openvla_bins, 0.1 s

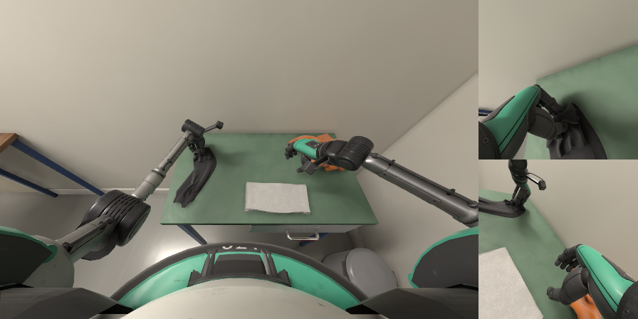R 198 11 575, -3 52 85, -42 -78 46, 46, tips 15 16 124, 21 77 125, 4 78 125, -13 78 122, -28 80 109. L -181 -47 776, 5 67 74, 42 65 -63, 9, tips 15 -28 125, 21 -51 126, 4 -52 126, -13 -48 122, -28 -49 109. Base. Head 0 53. Camera 1420, 0 -59 -81

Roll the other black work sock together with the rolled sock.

128 128 128 128 128 128 123 128 128 128 128 128 128 128 128 128 128 128 128 128 128 128 128 128 128 128 128 128 0 128 128 128 128 128 128 128 128 128 128 128 128 128 128 128 128 128 128 128 128
